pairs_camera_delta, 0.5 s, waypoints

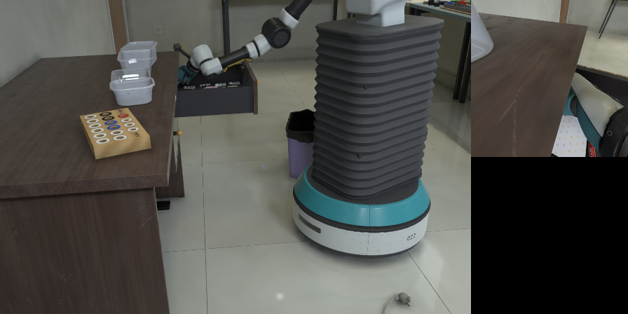R -268 -303 1933, -53 80 27, -19 -42 89, 0, tips 13 41 125, 17 53 126, 6 45 63, -10 43 56, -22 42 51. Base. Camera 1141, -3 -91 -42

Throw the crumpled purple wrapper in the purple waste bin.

position x=+47 y=-35 z=-1 grip=+1 thumb thumb_x=+2 thumb_y=+10 thumb_z=-3 index index_x=+1 index_y=-10 index_z=-3 middle middle_x=+0 middle_y=+0 middle_z=+3 ring ring_x=+0 ring_y=-1 ring_z=+2 little little_x=+1 little_y=-1 little_z=+2 | base forward=+0 left=+0 turn_left=+0.0
